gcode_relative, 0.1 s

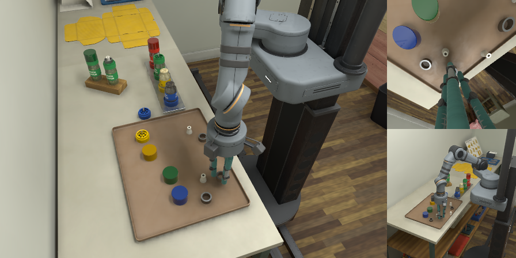R 351 251 46, 0 0 -100, 1 -100 0, 29. Base. Camera 588 718 766, -21 -67 -71, -95 31 0

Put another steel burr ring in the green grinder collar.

G91 G1 X1.3 Y-16.7 Z11.3 A0.0 B0.0 C0.0 S0.4
